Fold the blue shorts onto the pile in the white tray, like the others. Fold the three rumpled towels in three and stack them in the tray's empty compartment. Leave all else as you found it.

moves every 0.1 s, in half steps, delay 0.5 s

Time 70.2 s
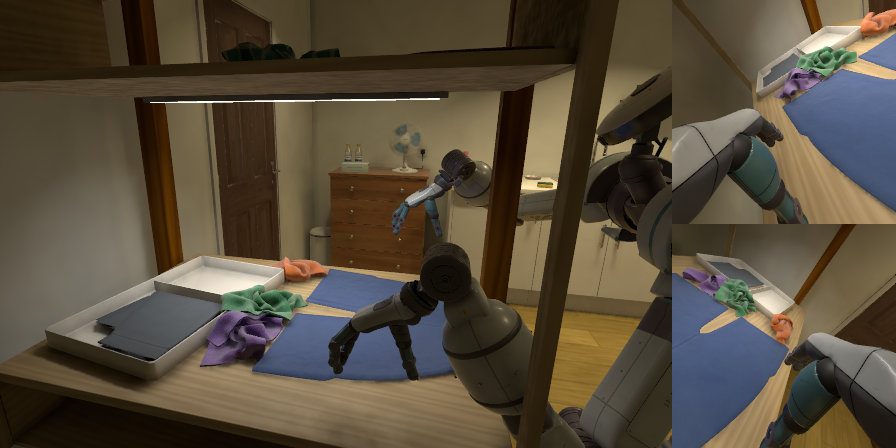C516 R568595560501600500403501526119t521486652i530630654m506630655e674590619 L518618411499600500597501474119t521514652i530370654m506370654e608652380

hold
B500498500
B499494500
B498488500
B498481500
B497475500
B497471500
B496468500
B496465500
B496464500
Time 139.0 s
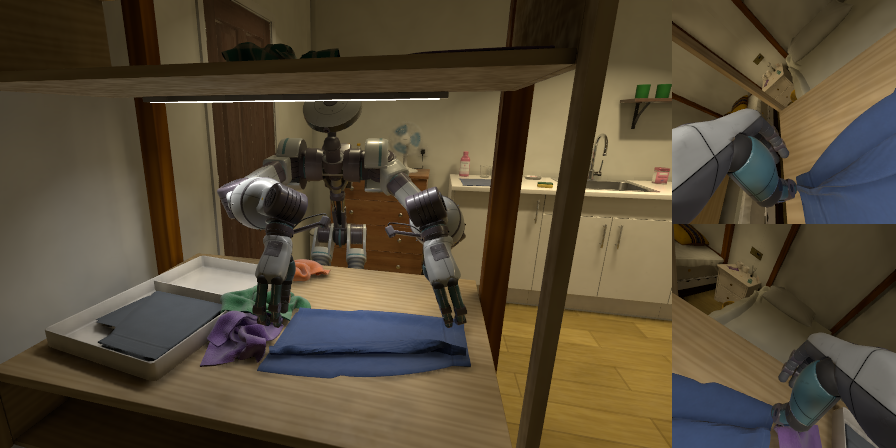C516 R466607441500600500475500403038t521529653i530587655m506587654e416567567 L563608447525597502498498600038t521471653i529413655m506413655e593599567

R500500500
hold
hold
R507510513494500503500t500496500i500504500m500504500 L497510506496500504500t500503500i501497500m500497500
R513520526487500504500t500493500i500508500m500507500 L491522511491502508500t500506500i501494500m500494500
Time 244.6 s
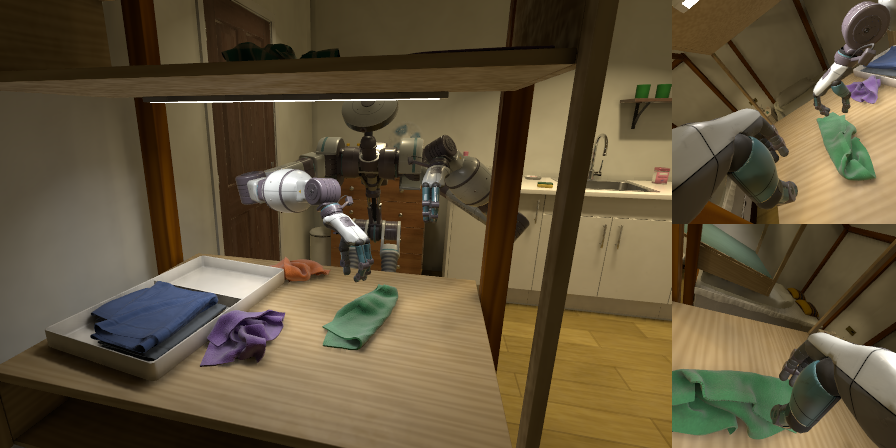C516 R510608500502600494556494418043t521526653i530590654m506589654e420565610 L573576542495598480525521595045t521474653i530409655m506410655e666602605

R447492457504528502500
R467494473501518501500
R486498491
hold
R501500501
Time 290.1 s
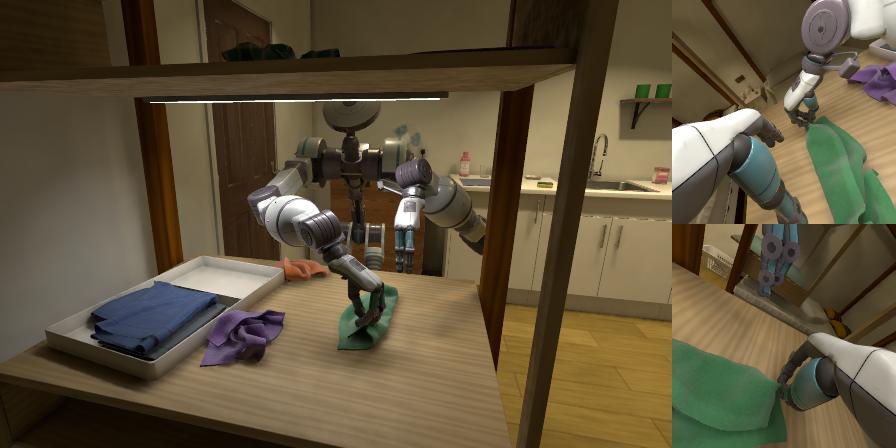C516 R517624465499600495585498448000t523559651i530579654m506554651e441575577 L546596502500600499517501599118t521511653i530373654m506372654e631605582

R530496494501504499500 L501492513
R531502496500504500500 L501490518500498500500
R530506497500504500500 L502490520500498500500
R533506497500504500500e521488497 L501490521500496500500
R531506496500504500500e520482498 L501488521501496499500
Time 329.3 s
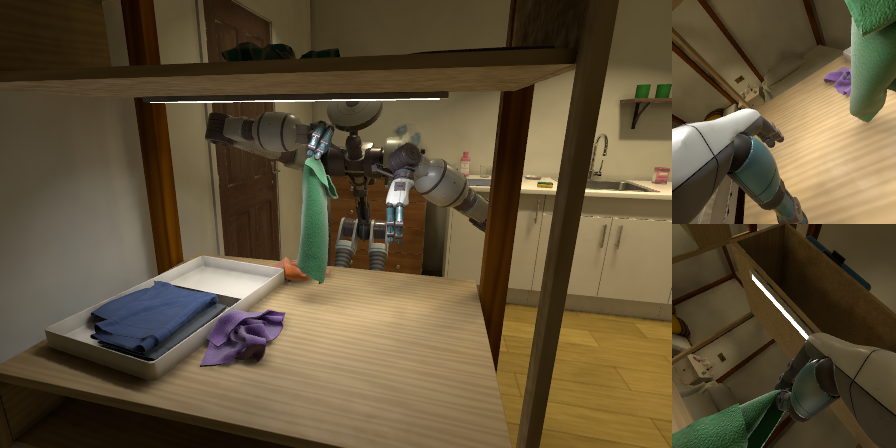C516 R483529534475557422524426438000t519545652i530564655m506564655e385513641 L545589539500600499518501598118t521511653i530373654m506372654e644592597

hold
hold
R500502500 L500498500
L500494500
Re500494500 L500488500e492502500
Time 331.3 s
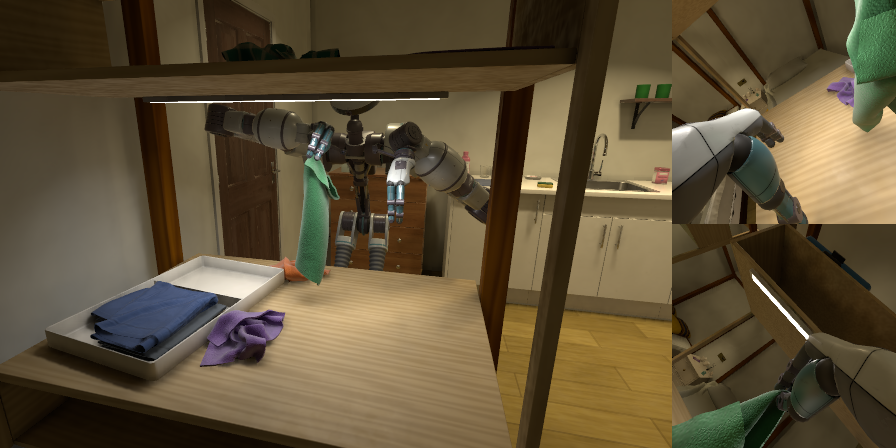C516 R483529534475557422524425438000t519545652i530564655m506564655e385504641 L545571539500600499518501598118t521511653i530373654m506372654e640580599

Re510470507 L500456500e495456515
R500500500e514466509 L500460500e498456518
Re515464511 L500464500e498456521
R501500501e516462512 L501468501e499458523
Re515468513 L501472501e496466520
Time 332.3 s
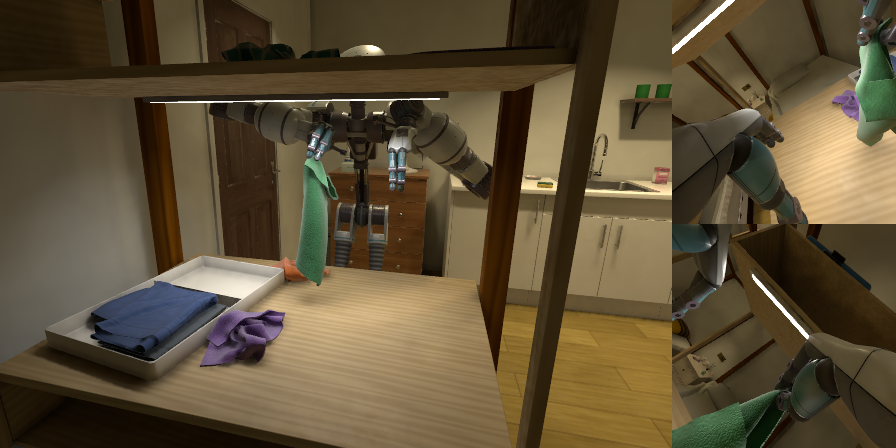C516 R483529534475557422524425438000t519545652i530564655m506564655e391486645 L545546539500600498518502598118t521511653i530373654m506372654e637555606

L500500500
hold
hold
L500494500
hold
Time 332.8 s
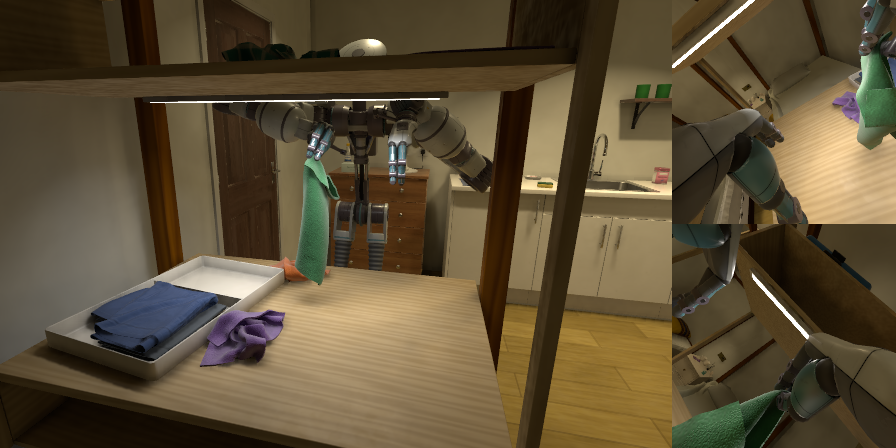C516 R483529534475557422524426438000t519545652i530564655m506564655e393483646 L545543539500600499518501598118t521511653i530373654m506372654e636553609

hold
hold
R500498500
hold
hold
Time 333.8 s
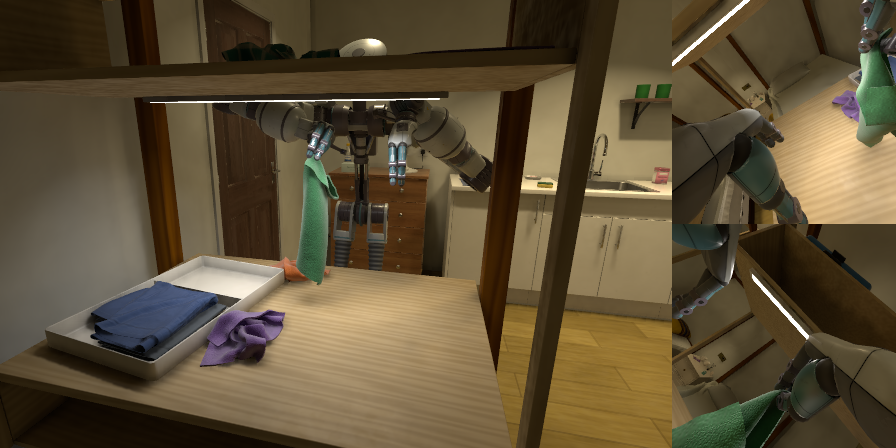C516 R483529534475557422524426438000t519545652i530564655m506564655e393482646 L545544539501600499518501598118t521511653i530373654m506372654e635553609

hold
hold
hold
R503496497500494500500 L494500500501496513500t500498500i500501500m500502500
R503496494500488500500 L489500500499494525500t500494500i500505500m500505500
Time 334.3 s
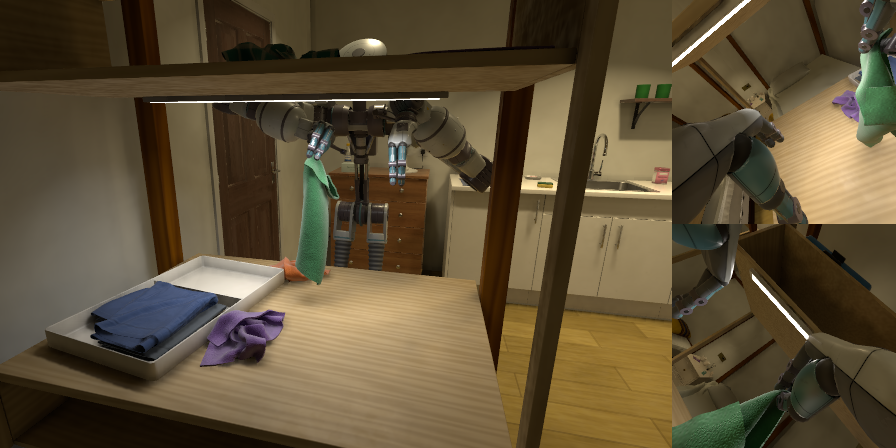C516 R483529534475557422524426438000t519545652i530564655m506564655e393482646 L545544539501600499518501598118t521511653i530373654m506372654e635553609

R503494492500486500500 L484502501499492531500t500492500i500508500m499508500
R505494493500486500500e489496515 L484502501499492531500t500490501i500509500m499510501
R503494492499486499500e489494515 L483502502500492530500t500490501i500509500m500511501e496542528
R502494493499486499500e488498514 L484502501500492530500t500489500i500510500m500511500e496544528
R502500493500486500500 L483510502500492530500t500490500i500511500m500511500
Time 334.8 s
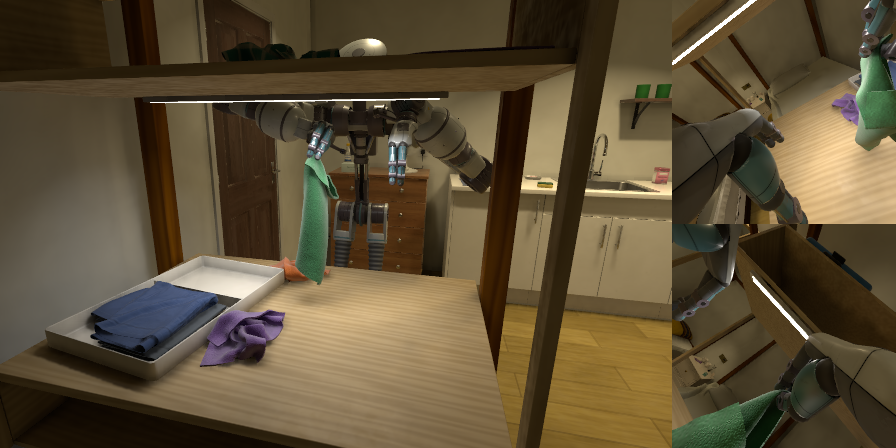C516 R483529533477557421526426438000t519545652i530564655m506564655e393482647 L544544539495600499516501599115t521509653i530375655m506373654e636553609

R503496492500486500500 L483506499499492531500t500491500i500511500m500511500
R503490492500486500500 L483502499499492531500t500491500i500510500m500511500
R505494493500484500500 L484504501499492531500t500491500i500505500m500505500
R505494493500484500500 L484506504499492531500t500493500i500505500m500505500
R503496492500486500500 L483506502499492531500t500498500
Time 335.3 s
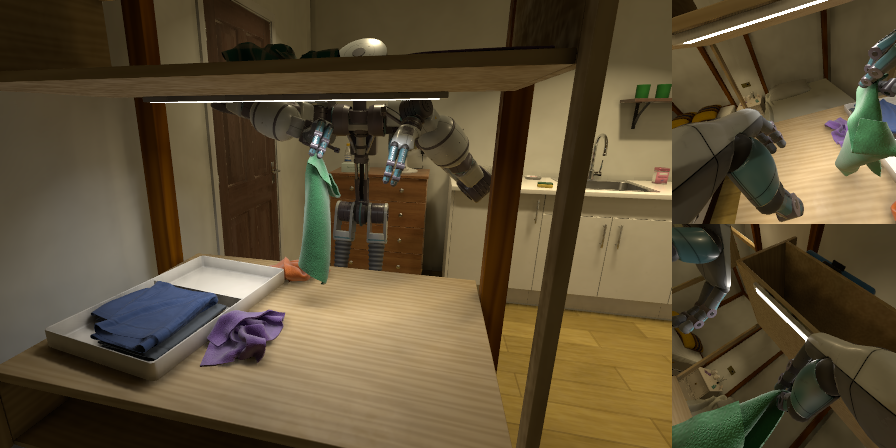C516 R485528531488557419534426442000t519545652i530564655m506563655e389482651 L538545539466594498507505600080t521492653i530392655m506391654e636566617

R503494492499486499500 L482506501500492530500t500502500i500501500m500501500
R503496492499486499500e491506508 L482506501500492530500t500496499i500504499m500502499
R503496492500486500500 L480506502499492531500t500499500i500501500m500501500
R503494492500486500500 L480506502497492530500t500498500i500502500
R502494493500484500500 L483506502499492531500i500499500
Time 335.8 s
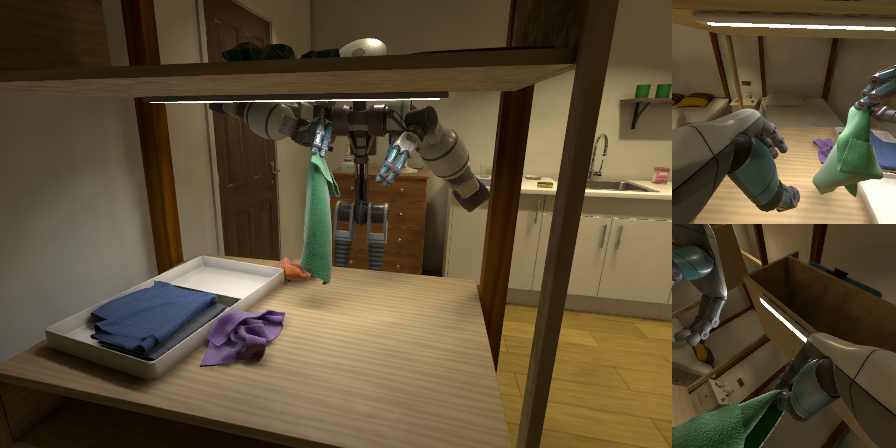C516 R486526529497557418541426447000t520545652i530564655m506563655e387483653 L533545539443582494499507600059t521481654i530402655m506402655e634575624

R502494493500484500500 L483508502499492531500i500499500
R503494492499486499500 L480508502500492530500
R505496490499486499500 L479508501500492530500
R505496490501486499500 L479508501499492531500
R503496492501486499500 L480508502499492531500
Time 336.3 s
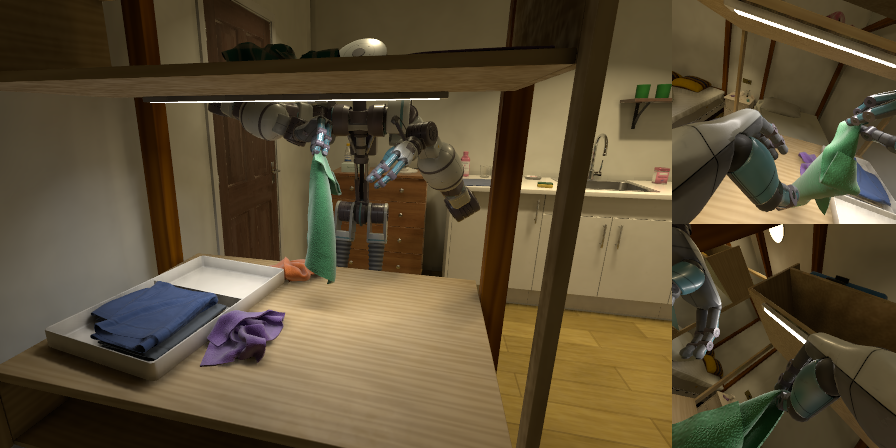C516 R488525527508557418548426453000t520545652i530564655m506563655e385485655 L527545539422562489490506599055t521480653i530405654m506404655e628590635

R503494492500486500500 L480508505499492531500
R502496493500486500500 L481508503499492528500
L487504501499494517500
L494502500500498506500
hold
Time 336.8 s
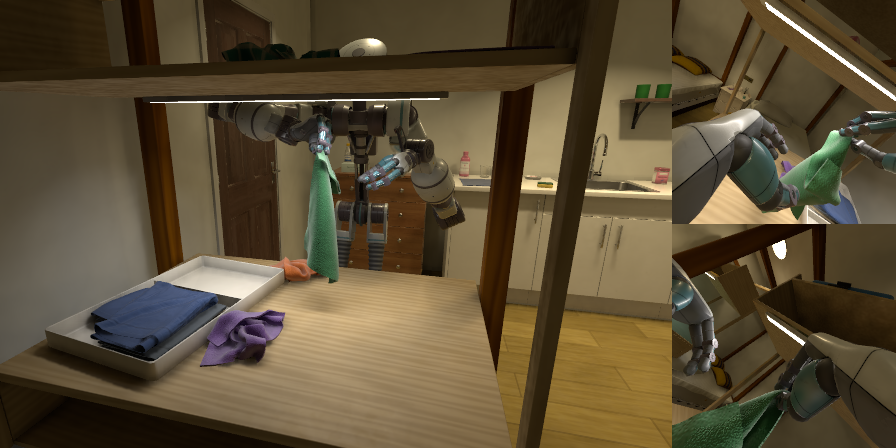C516 R489524524519557420553426459000t520545652i530564655m506563655e383490656 L521546539409538483482502598056t521480653i530404655m506404655e617603646

hold
hold
hold
R499500499 L497498500
hold
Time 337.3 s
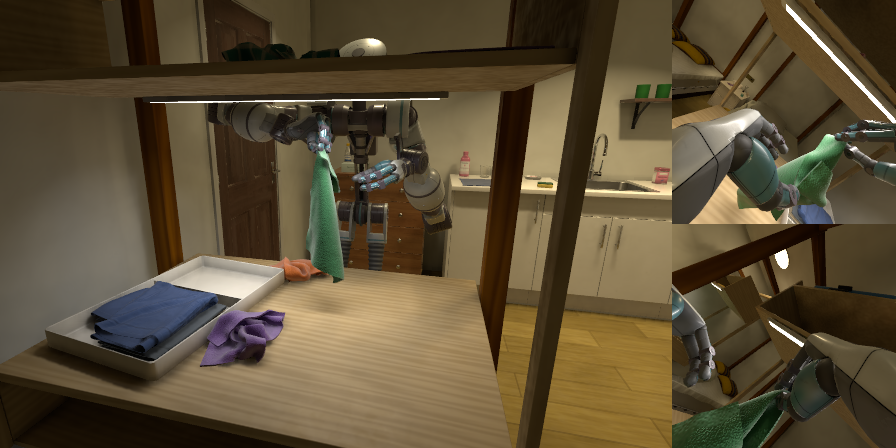C516 R489523523524557421555426462000t520545652i530564655m506563655e383494656 L518546539406526479478500598056t521480653i530404655m506404655e610609652

R500502500500498500500
hold
R500500500
hold
hold
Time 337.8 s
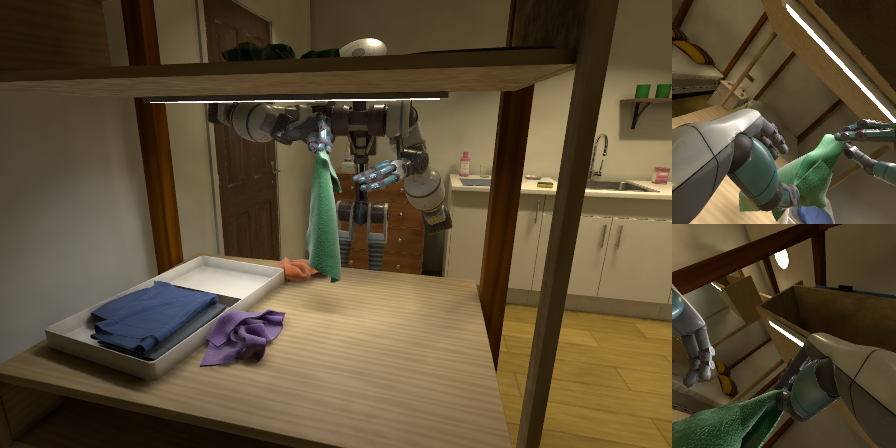C516 R490524523524557422555426462000t520545652i530564655m506563655e383494656 L518546539406526479478500598056t521480653i530404655m506404655e610609652

hold
hold
hold
hold
hold
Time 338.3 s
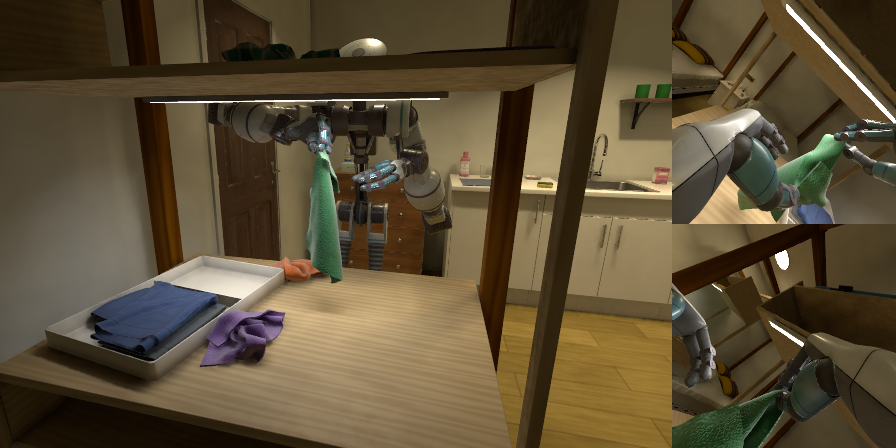C516 R490524523524557422556426463000t520545652i530564655m506563655e383495656 L518546539406526479478500598056t521480653i530404655m506404655e610609652

hold
hold
hold
hold
hold
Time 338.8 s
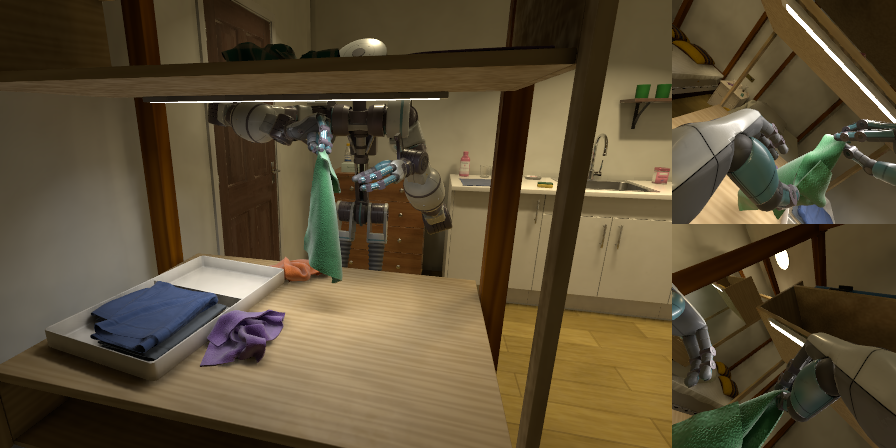C516 R490524523524557422556426463000t520545652i530564655m506563655e383495656 L518546539406526479478500598056t521480653i530404655m506404655e610609652

hold
hold
hold
hold
hold
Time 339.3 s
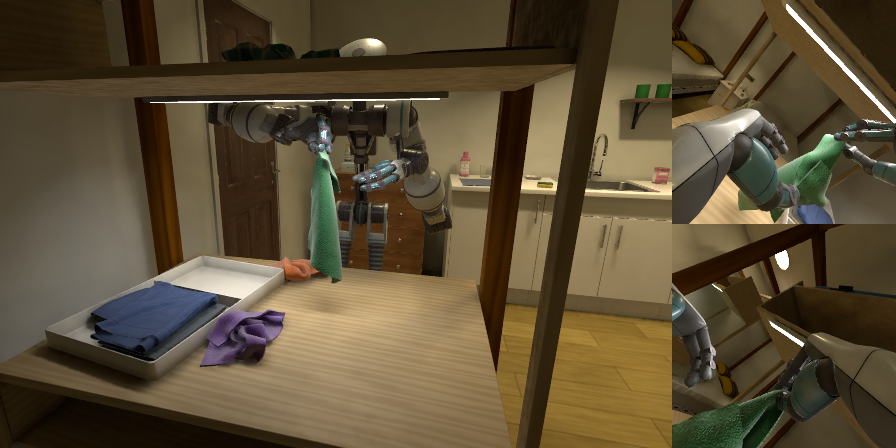C516 R490524523524557422556426463000t520545652i530564655m506563655e383495656 L518546539406526479478500598056t521480653i530404655m506404655e610609652

hold
hold
L494500500
L472508496
L448518491
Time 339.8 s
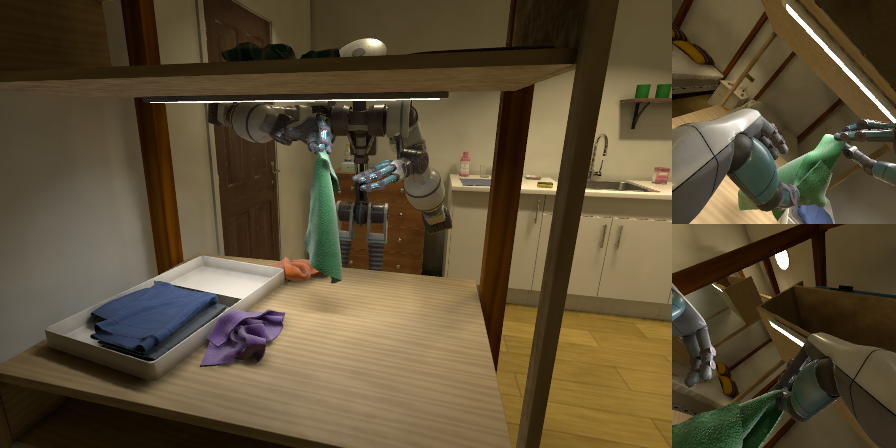C516 R490524523524557422556426463000t520545652i530564655m506563655e383495656 L518546539406526479478500598056t521480653i530404655m506404655e610609652

L434522487
L431522487
L434522487
L438522489
L462512494
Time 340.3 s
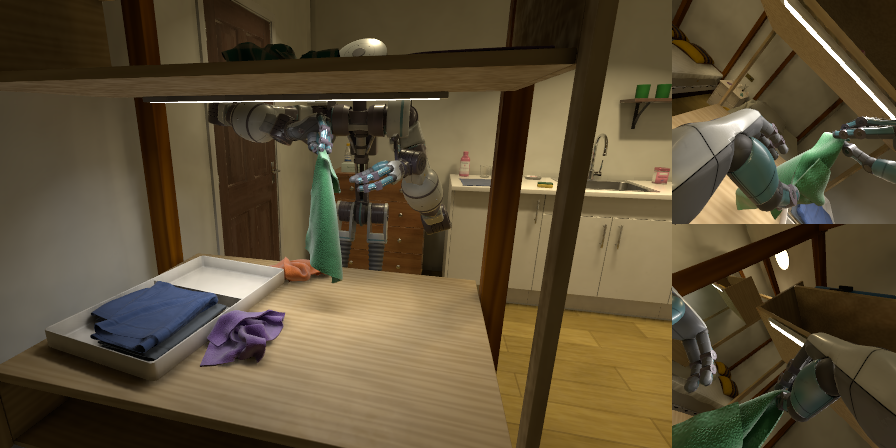C516 R490524523524557422556426463000t520545652i530564655m506563655e383495656 L513548539406526479479500598056t521480653i530404655m506404655e605609652

hold
hold
L503500500
hold
hold
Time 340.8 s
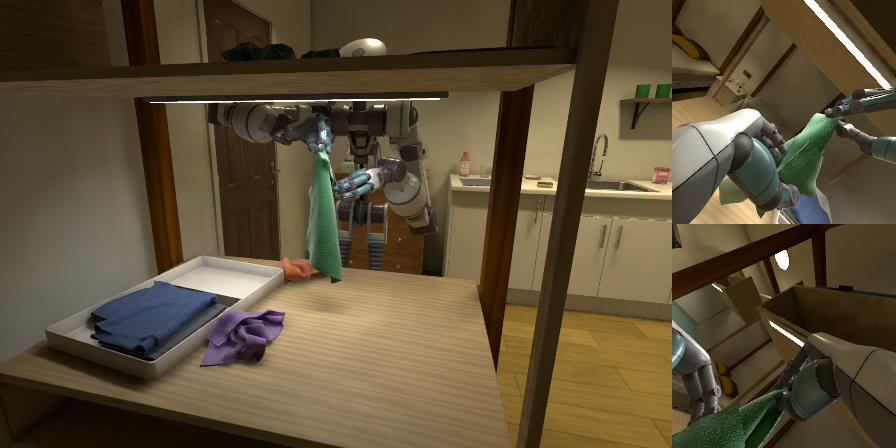C516 R490524523524557422556426463000t520545652i530564655m506563655e383494656 L498553536406526480479500598056t521480653i530404655m506404655e594611650

hold
L500502500
hold
L501500499
hold
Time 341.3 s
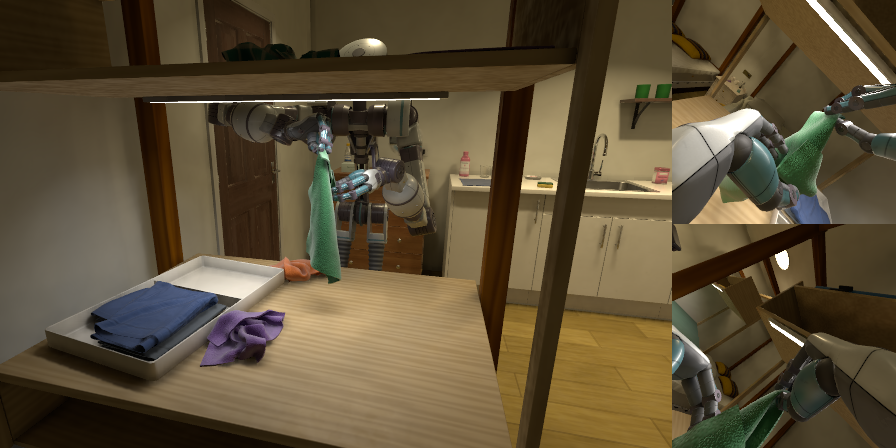C516 R490524523524557422556426463000t520545652i530564655m506563655e383495656 L497553536406526479478500598056t521480653i530404655m506404655e592611650

hold
hold
hold
hold
hold
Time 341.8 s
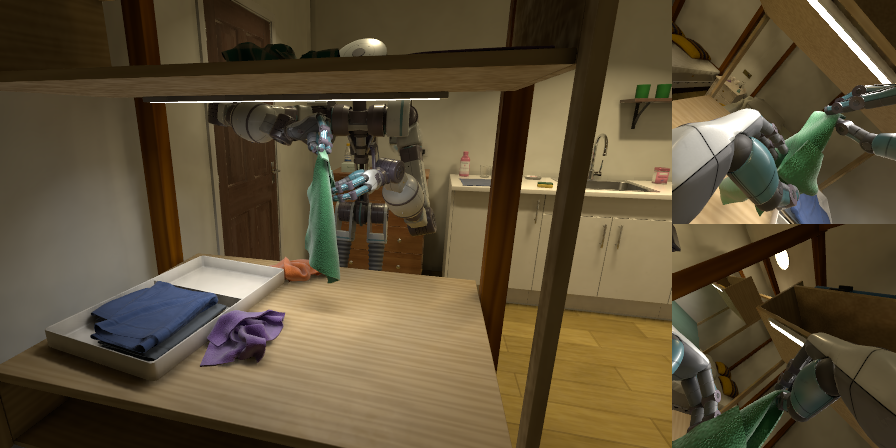C516 R490524523524557422556426463000t520545652i530564655m506563655e383495656 L497553535406526479478500598056t521480653i530404655m506404655e592611650

hold
hold
hold
hold
hold
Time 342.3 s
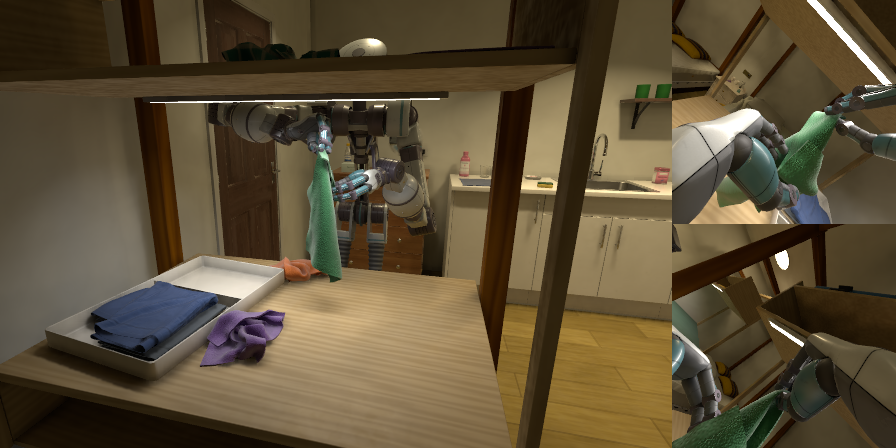C516 R490524523524557422556426463000t520545652i530564655m506563655e383495656 L497553535406526479478500598056t521480653i530404655m506404655e592611650

hold
hold
hold
hold
hold
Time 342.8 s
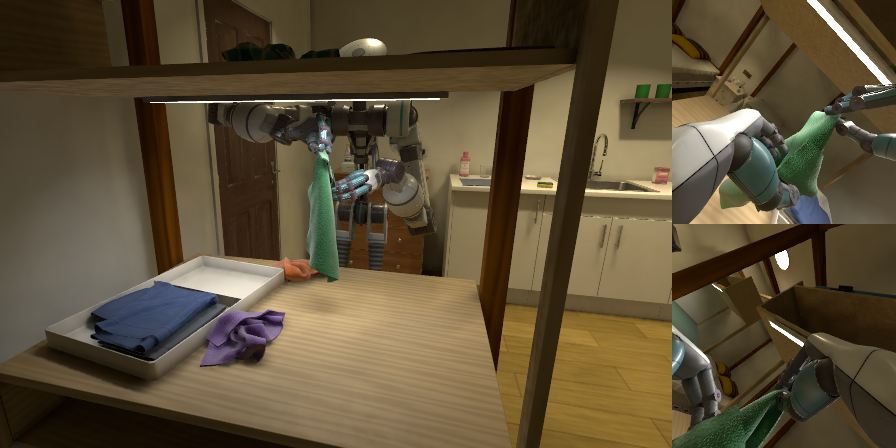C516 R490524523524557422556426463000t520545652i530564655m506563655e383495656 L497553535406526479478500598056t521480653i530404655m506404655e592611650

Lt500498500i500502500m500502500
Lt500495500i500505500m500505500
Lt500495500m500505500
Lt500495500i500505500m500505500
Lt500496500i500505500m500505500
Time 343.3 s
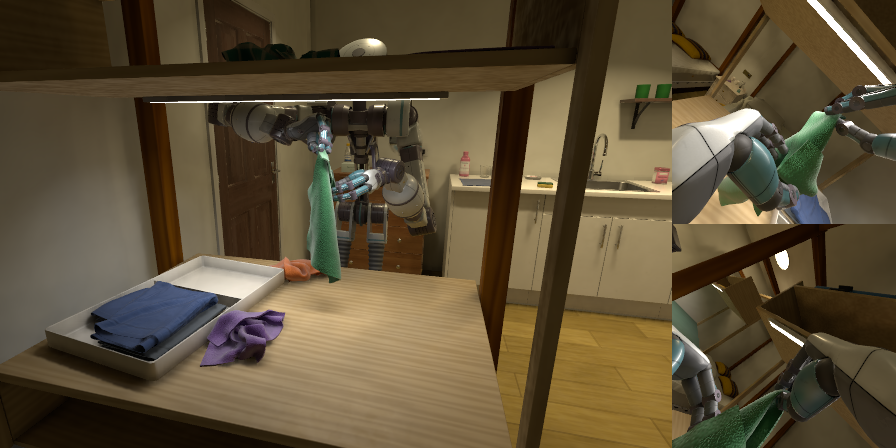C516 R490524523524557422556426463000t520545652i530564655m506563655e383495656 L497553535406526479478500598056t521480653i530404655m506404655e592611650

Lt500496500i500505500m500505500
Lt500496500i500505500m500505500
Lt500495500i500505500m500505500
Lt500495500i500505500m500505500
Lt500495500i500505500m500505500
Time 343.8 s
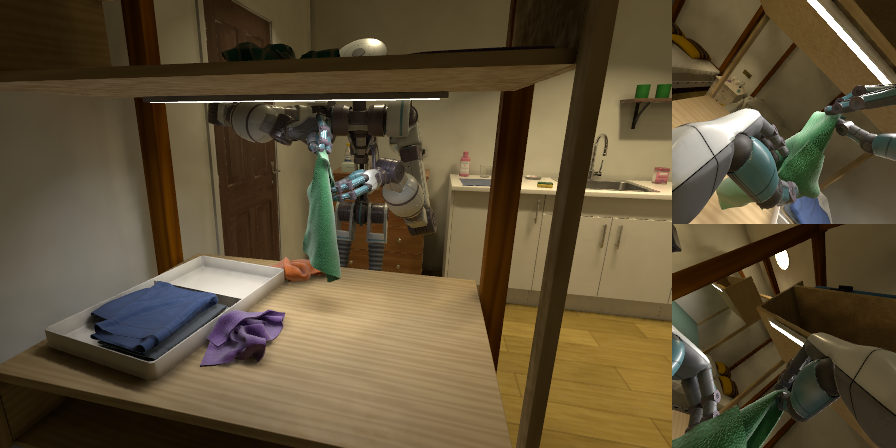C516 R490524523524557422556426463000t520545652i530564655m506563655e383495656 L497553535406526479478500598044t522474653i530410655m506410655e592611650

Lt500495500i500505500m500505500
Lt500495500i500505500m500505500
Lt499495500i500505500m500505500
Lt499494500i500505500m500505500
Lt500494500i500505500m500505500
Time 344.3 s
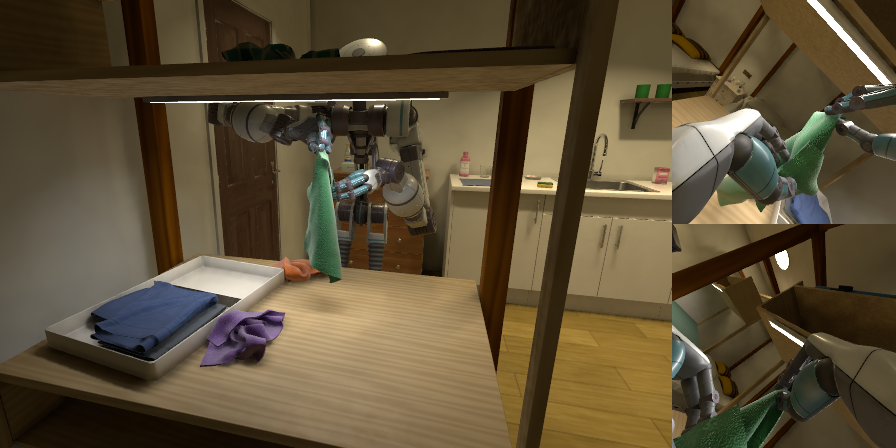C516 R490524523524557422556426463000t520545652i530564655m506563655e383495656 L497553535406526479478500598030t522468654i530418655m506418655e592611650

Lt500494500i500505500m500505500
Lt500494500i500506500m500506500
Lt500494500i500506500m500506500
Lt500493499i500507499m500506499
Lt500496499i500509499m500507499
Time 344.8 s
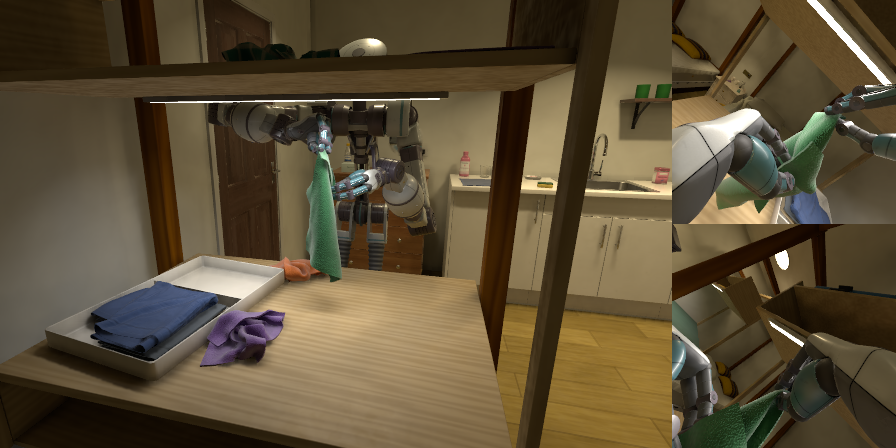C516 R490524523524557422556426463000t520545652i530564655m506563655e383495656 L497553535406526479478500598012t521459654i530426655m506427655e592611650

Li500505499m500508499
Lt500494498i500505498m500505498
Lt501480494i499512495m501505496
Lt503468489i499520492m501509494
Lt505460484i498526489m501513493
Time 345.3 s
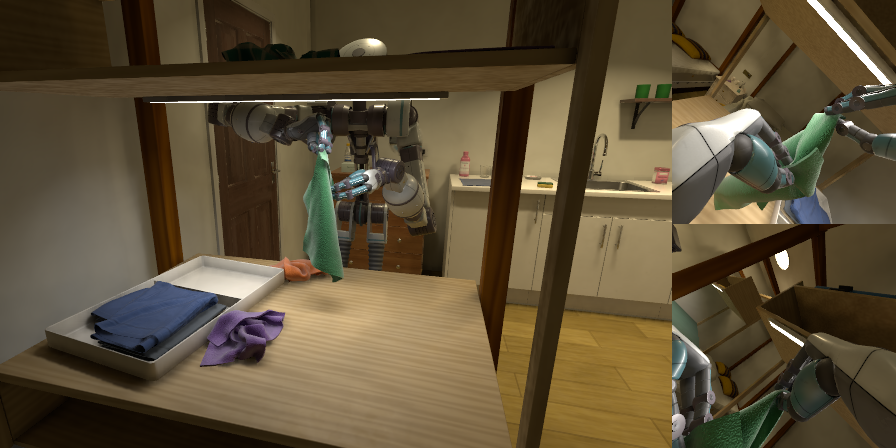C516 R490524523524557422556426463000t520545652i530564655m506563655e383495656 L497553535406526479478500598005t521457655i530431656m506432656e592611650

Li498525489
hold
hold
Lt504462484
hold
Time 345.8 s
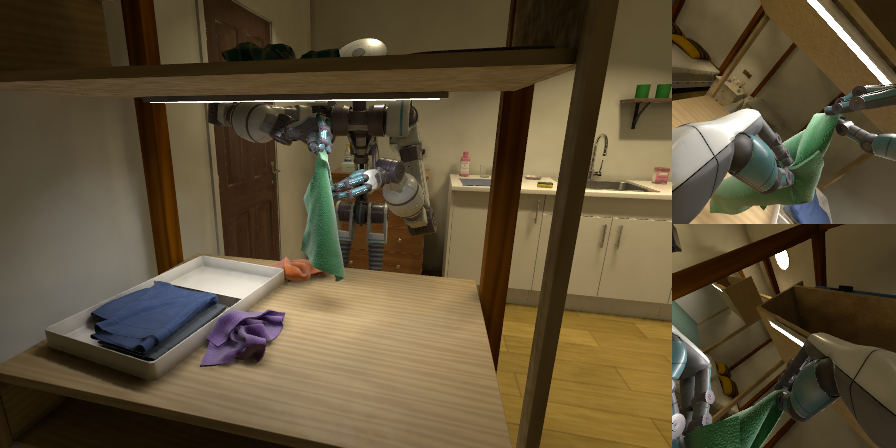C516 R490524523524557422556426463000t520545652i530564655m506563655e383495656 L497553535406526479478500598002t522456654i532434656m505433655e592611650

hold
hold
hold
hold
hold
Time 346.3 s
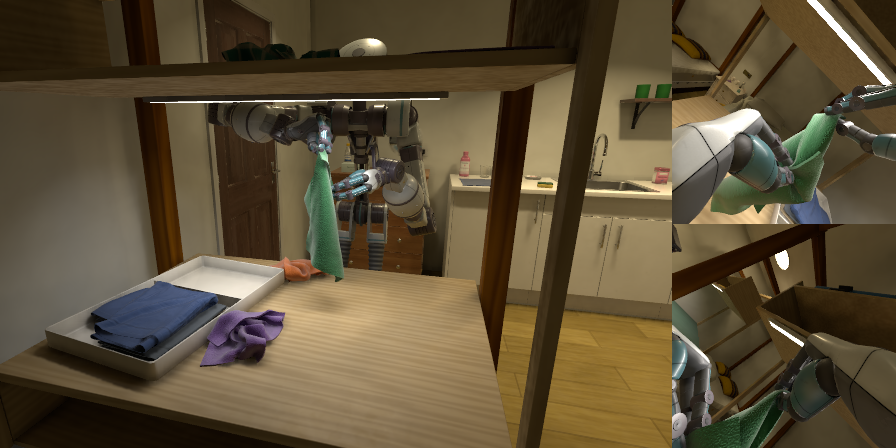C516 R490524523524557422556426463000t520545652i530564655m506563655e383495656 L497553535406526479478500598001t521455654i530433656m505434655e592611650

hold
hold
hold
hold
hold
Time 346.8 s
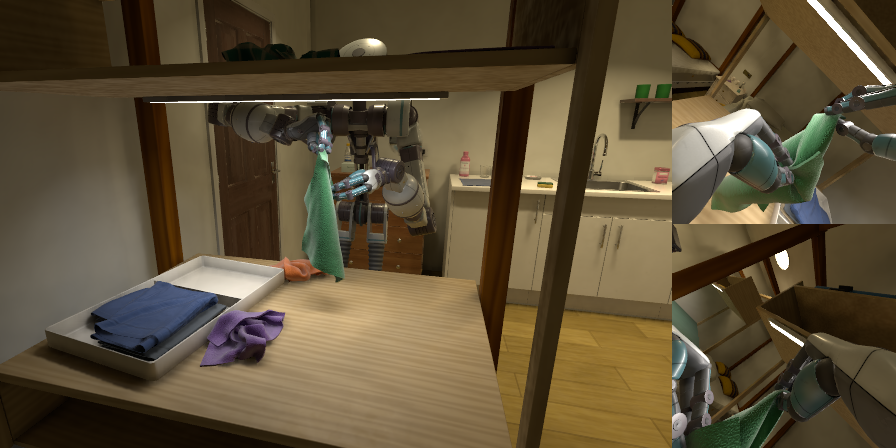C516 R490524523524557422556426463000t520545652i530564655m506563655e383495656 L497553535406526479478500598001t521455654i530433656m505434655e592611650

hold
L514488503503498489500
L528474504505496476500
L538464503507496469500
L538468503508496468500
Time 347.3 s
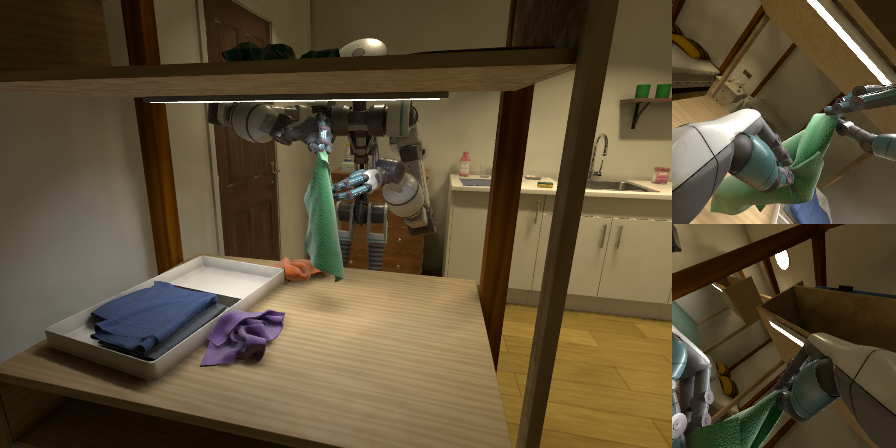C516 R490524523524557422556426463000t520545652i530564655m506563655e383495656 L497553535406526479478500598001t521455654i530433656m505434655e592611650

L537470504508494468500
L534468504508494468500e531448433
L530464503510496466500
L530458500510496466500
L527456500511494468500
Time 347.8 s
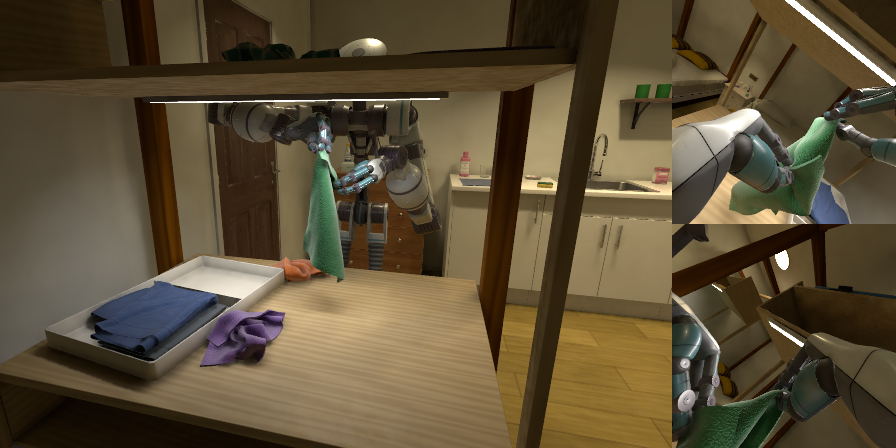C516 R490524523524557422556426463000t520545652i530564655m506563655e383495656 L505548536413544478475500597001t521455654i530433656m505434655e598605641

L526452498511494468500
L524452500511494468500
L526450498510494469500
L523452498511494471500
L521456499511496471500
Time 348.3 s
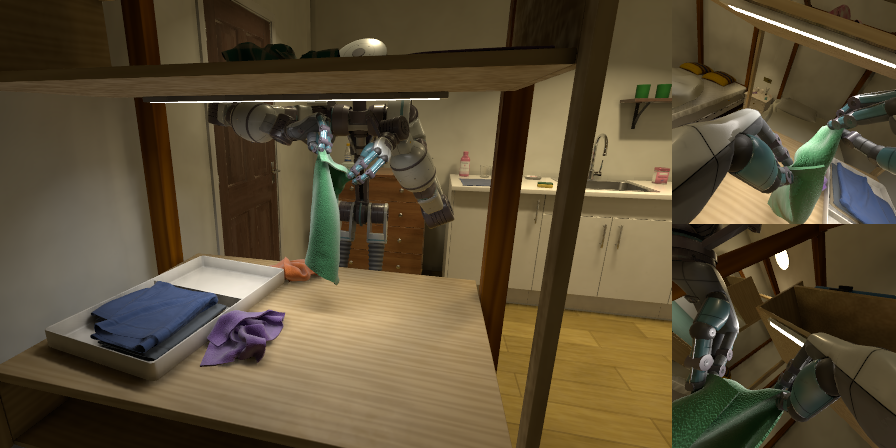C516 R490524523524557422556426463000t520545652i530564655m506563655e383495656 L514540537431569478470500595001t521455654i530433656m505434655e603590623

L514472498506498480500
L506490500
L503500500501500499500
hold
hold
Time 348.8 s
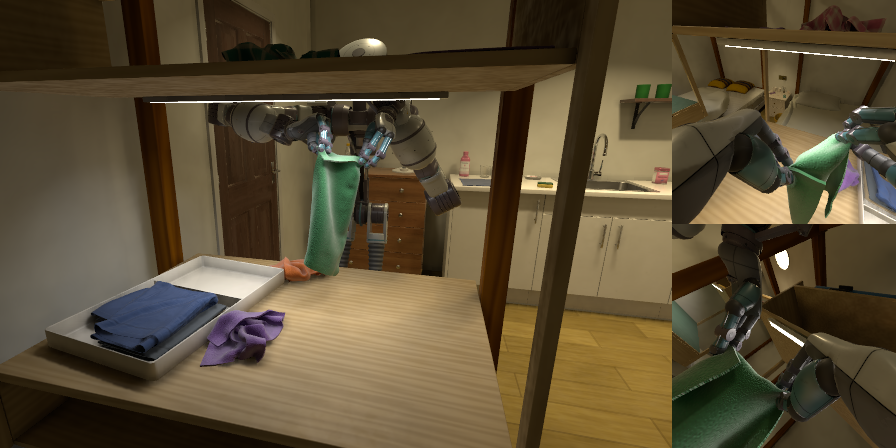C516 R490524523524557422556426463000t520545652i530564655m506563655e383495656 L521529536453586482464500593001t521455654i530433656m505434655e601572606

hold
hold
hold
hold
hold
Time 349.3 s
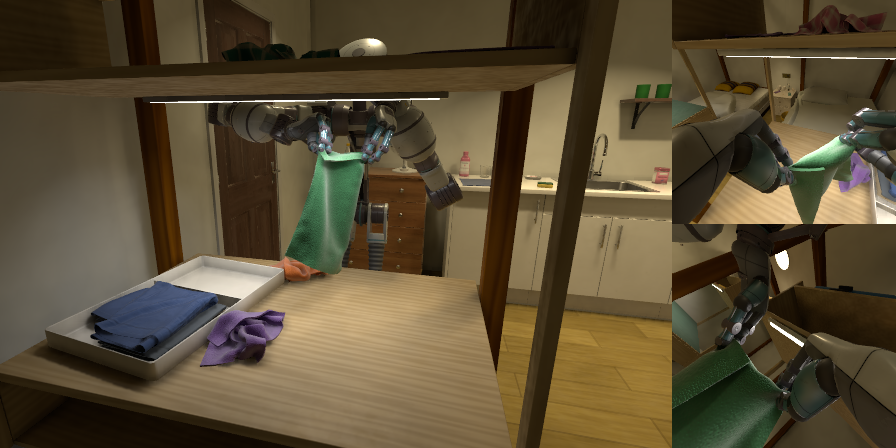C516 R490524523524557422556426463000t520545652i530564655m506563655e383494656 L522527536456588483464500593001t521455654i530433656m505434655e601569605

hold
hold
hold
hold
hold
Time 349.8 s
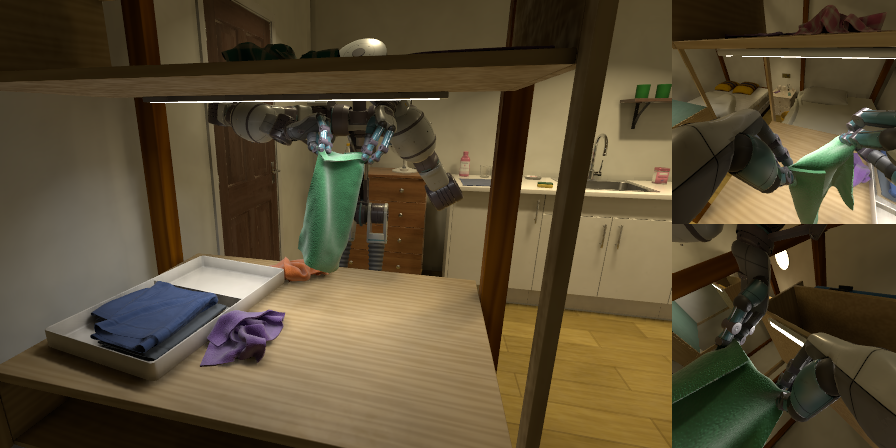C516 R490524523524557422556426463000t520545652i530564655m506563655e383495656 L522527536456588483464500593001t521455654i530433656m505434655e601569605

hold
hold
hold
hold
hold
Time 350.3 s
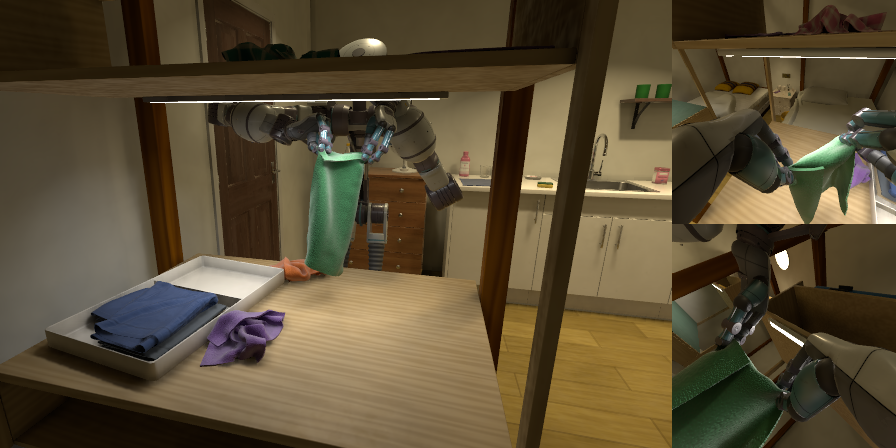C516 R490524523524557422556426463000t520545652i530564655m506563655e383495656 L522527536456588483464500593001t521455654i530433656m505434655e601569605

hold
hold
hold
hold
hold
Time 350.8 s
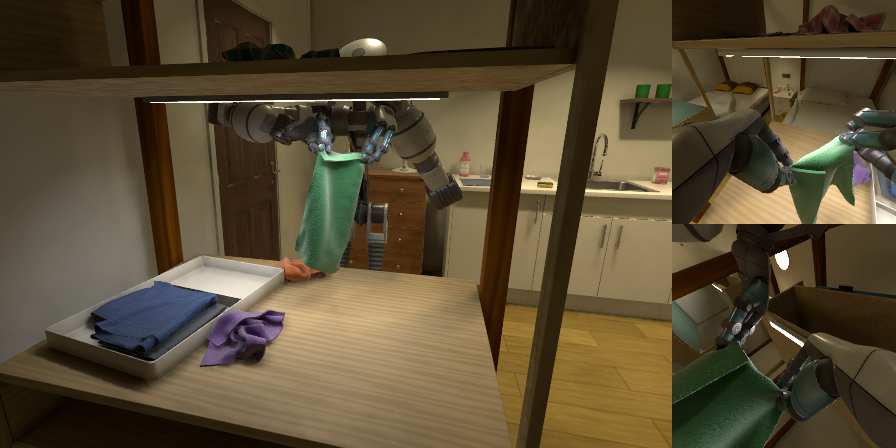C516 R490524523524557422556426463000t520545652i530564655m506563655e383495656 L522527536456588483464500593001t521455654i530433656m505434655e601569605

hold
hold
hold
hold
hold
